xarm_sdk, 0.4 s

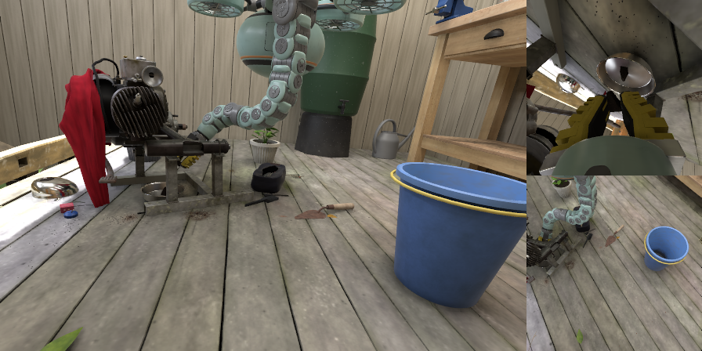R 146 -344 133, 25 -58 -78, 44 78 -44, 14. Camera 1155 -158 403, -95 12 -29, 9 99 9
arm.set_servo_cartesian([145.8, -343.9, 133.0, -150.5, 26.7, 164.9])
arm.set_gripper_position(138)

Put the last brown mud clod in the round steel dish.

arm.set_servo_cartesian([155.6, -356.6, 85.7, -167.5, 27.5, 154.3])
arm.set_gripper_position(65)
